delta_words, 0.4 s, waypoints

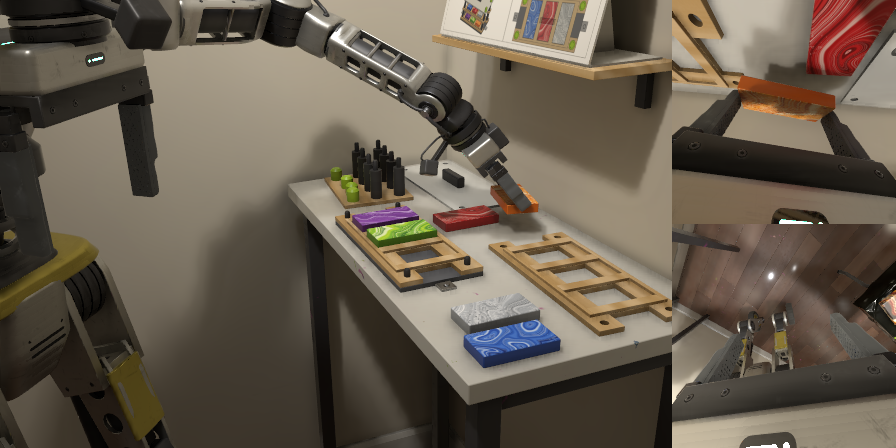R -186 170 489, 0 100 0, -37 0 -93, 110. L 274 402 1125, 60 80 4, -6 0 100, 101. Base. Camera 465, -2 37 93, 100 5 0

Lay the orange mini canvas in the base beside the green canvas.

R right 0 L left 54 up 6 near 45 cw 26 close 10 B500500500
